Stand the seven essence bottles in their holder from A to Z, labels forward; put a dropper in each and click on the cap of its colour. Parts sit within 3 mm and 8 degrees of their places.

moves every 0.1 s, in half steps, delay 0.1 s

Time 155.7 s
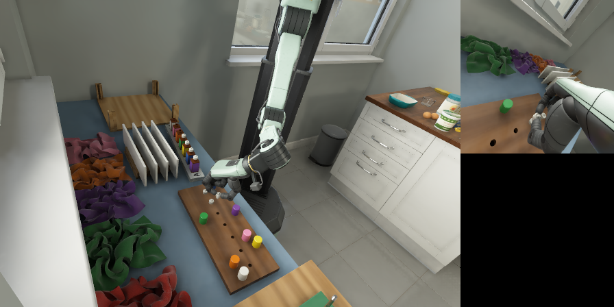C536 R516655407495600501407495536004t522538629i525570630m508552577r487550569e563619482

R455466585503480500500
R449474597504476499500
R444482608503474500500
R442490612501474502500
R442496612503472500500
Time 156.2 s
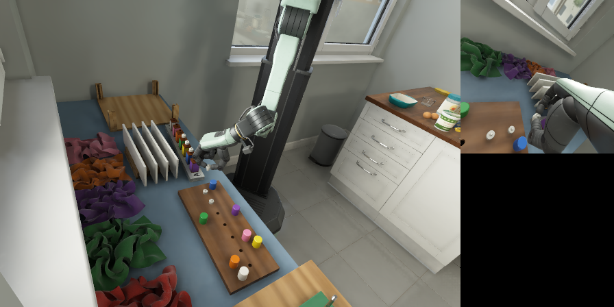C536 R504646431495600501401495515005t522538629i524570631m508554576r487552568e561630503

R444498608504472502500
R444500608502474503500
R446500607501476502500
R451502598501476502500
R455502588501478502500
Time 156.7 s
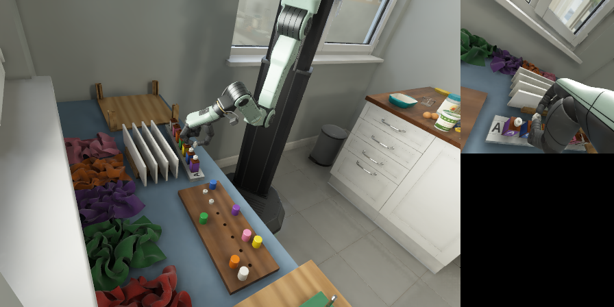C536 R488645461495600500401495489005t522538629i524570631m508554576r487552568e563636527

R457504582501480502500
R459504580500480503500
R460506579500482503500
R460508579501482502500
R459514578501480502500
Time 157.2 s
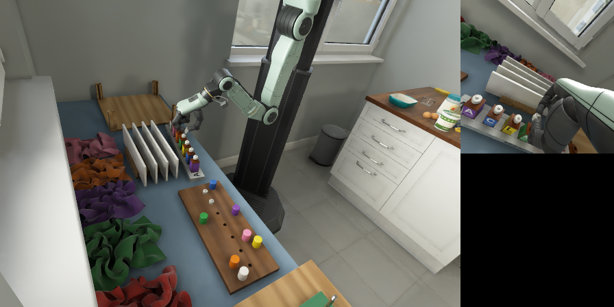C536 R477646484494600499405494469005t522538629i524570631m508554576r487552568e569638538

R466520566501484502500
R478526542501492502500
R489524520501496502500
R497516507
R500508500
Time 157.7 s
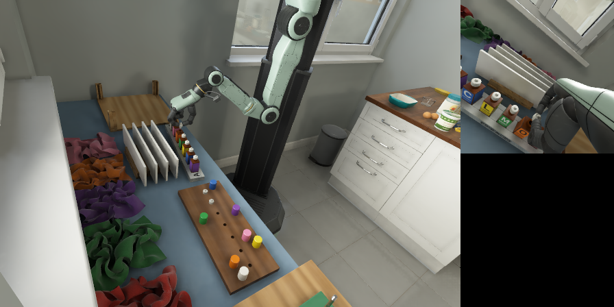C536 R469652499493600498410493457005t522538629i524570631m508554576r487552568e570638540

hold
R500500500
hold
hold
R500502500500500497500
R498504501503500493500
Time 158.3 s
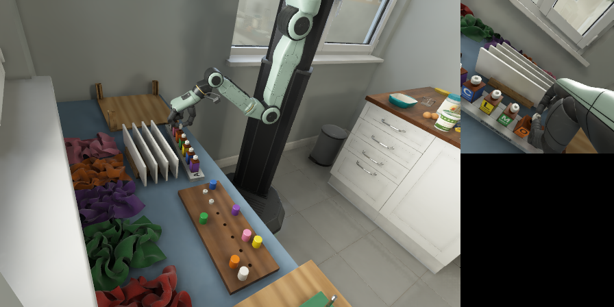C536 R469653499493600499410493457005t522538629i524570631m508554576r487552568e571638540

R497508502501500492500
R498510501
R500510500
R502510499
R503512500
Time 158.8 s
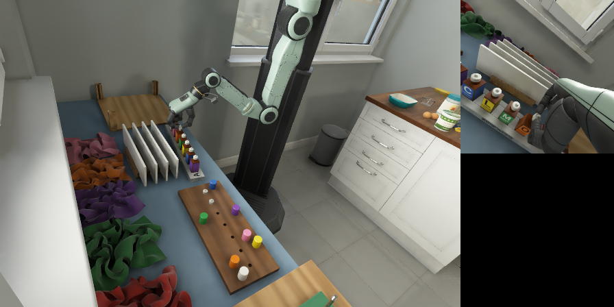C536 R469655499497600499410497457005t522538629i524570631m508554576r487552568e569638539

R500512500
R500512500
R500510500
R500510500
R500514500
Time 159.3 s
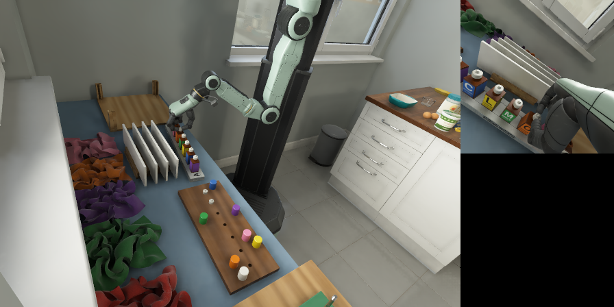C536 R469658499497600499410497457005t522538628i524570631m508554576r487552568e571638540

R500500500
hold
hold
hold
R500498500
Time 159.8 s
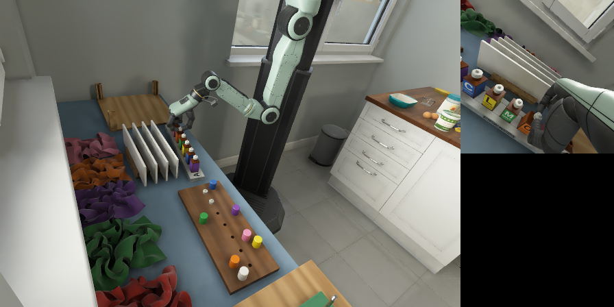C536 R469658499497600499410497457005t522538629i524570631m508554576r487552568e571638540

hold
Rt500503499i501497499
R500500500t500501500i500499500
Rt500499500i500501500
hold
Rt500499499i500501499
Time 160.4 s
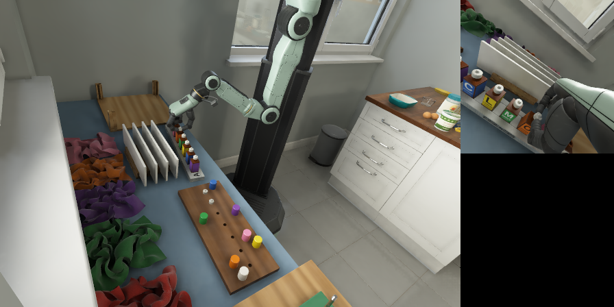C536 R469658499497600499410497457006t522537629i524571632m508554576r487552568e571638540

R500498500t500499500i500501500
R500496500t500496500i499504500
R500492500t500493501i499509500m500499504r500498504
R500484500t500493500i499510499m500499507r500499506
R500470500t500497500m500500507r500499506
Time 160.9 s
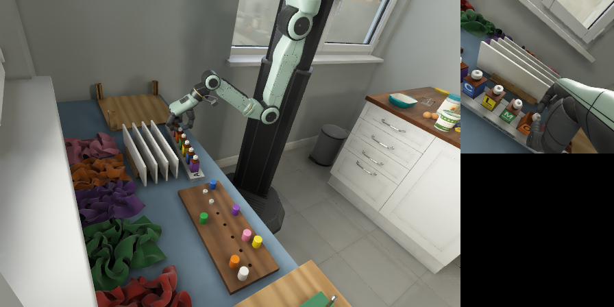C536 R469657499497600499410497457013t522533629i524576631m508554577r487551569e570638540

R504462492m499500507r500499506
R520470459t500501500m499499506r500498505
R536482426t500501500m500499505r500499504
R548490405
R552494397m500500502r500500502
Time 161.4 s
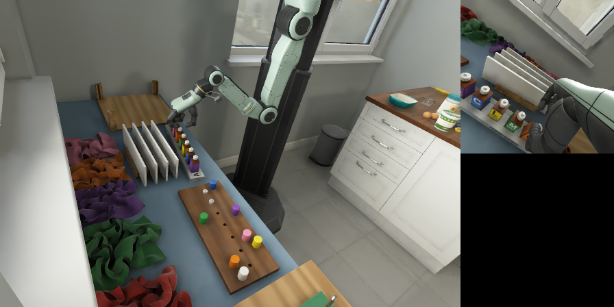C536 R473650491497600500410497457019t522530629i523583630m508553588r487549578e568638538

R552496397498500501500
R552498397
R553500394
R553500392
R553502392497498500500
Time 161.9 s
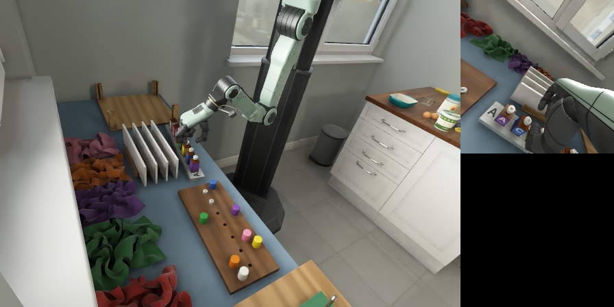C536 R487649462496600500409496458018t522530629i523583630m508553590r487549580e565637533

R553504392
R554508393
R554514393
R553524394498500501500
R551532398
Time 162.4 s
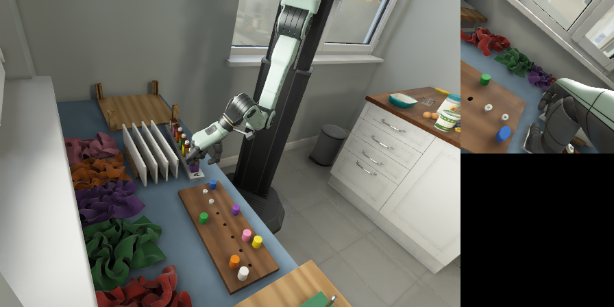C536 R502651432496600499410496457018t522530629i523583630m508553590r487549580e562635518

R542546417
R531558439
R517556466
R506544488
R500526500
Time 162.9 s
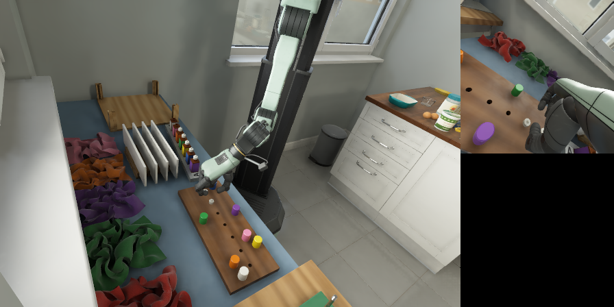C536 R512663412495600499410495458018t522530629i523583630m508553590r487549580e563632508

R498510501
hold
hold
R498508501497500500500t500501500i500499500
R500518503t500505500i500495500
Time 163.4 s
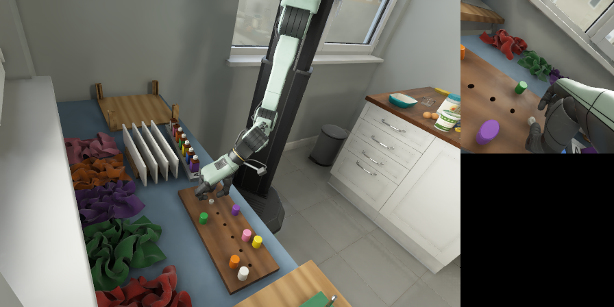C536 R512667411495600499410495457018t522530629i523583630m508553590r487549580e563633509

R500524503
R500524500i500495500
R500520500i500495500
R500514500t500501500i500495500
R500504500t500502500i501495500
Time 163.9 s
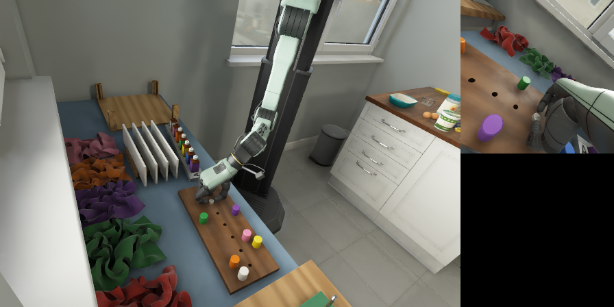C536 R512673412496600498410495458010t522535629i523577630m508552590r487549580e564633511

Rt500503500i500495500
Rt500503500i500495500
Rt500503500i500498500
Rt501500500i500499499r500500499
Rt501502499i501497498m500500497r500500497
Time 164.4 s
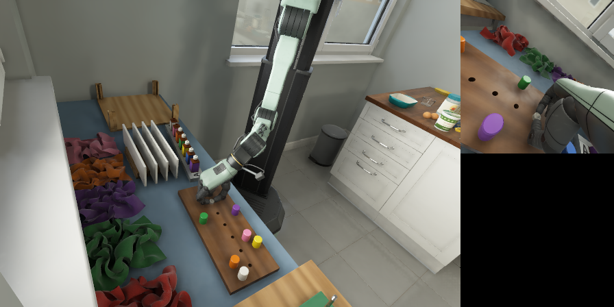C536 R512673412496600497410495458005t522538629i524571631m508552590r487549580e564633511

Ri501496498m500500496r500500496
Rt501504499i501495498
R500500500t500504499m500500496r500500497
R500496500m500500496r500500497
R500488500m500500496r500500497
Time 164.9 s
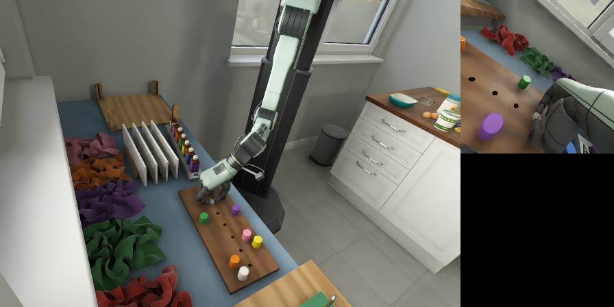C536 R512673412496600497410495458005t522538628i525570630m508553584r487549575e564633511

R500470500m500500496r500500497
R498452501i500496499m500500496r500501497
R494430512
R486414529m500500497r500501497
R471414557
